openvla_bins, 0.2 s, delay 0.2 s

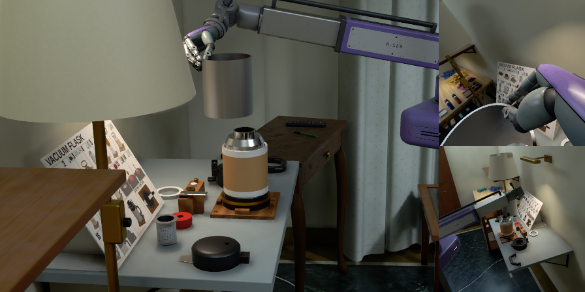R -45 -227 1799, 21 76 -61, -97 10 -21, 0, tips 15 42 121, 21 54 121, 4 53 122, -13 50 120, -28 52 106. Base. Camera 694, -4 -96 -28

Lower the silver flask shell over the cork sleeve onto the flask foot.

140 134 112 126 103 121 0 128 128 128 128 128 128 128 128 128 128 128 128 128 128 128 128 128 128
